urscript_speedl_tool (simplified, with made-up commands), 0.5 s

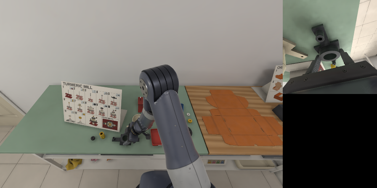R -99 755 345, -52 85 1, -1 0 -100, 64. Base. Camera 781, 0 71 70, 100 0 0

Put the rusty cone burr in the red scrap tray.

speedl(in_tool([0.001, 0.000, 0.004, -0.01, 0.00, 0.00]), a=5)
rq_move(80)
set_base([0.000, 0.000, 0.000])
